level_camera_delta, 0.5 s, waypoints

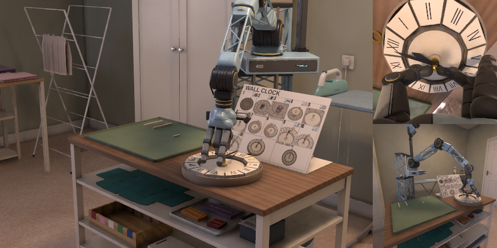R 132 629 1916, -1 100 0, -40 0 -92, 7, tips 0 -16 157, 30 113 167, 0 14 159, -30 110 168. Base. Camera 708, 0 26 97, 100 0 0

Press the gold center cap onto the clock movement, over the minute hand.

R500498501500500500501t500499500i500501500m500501500r500500500 B500500500
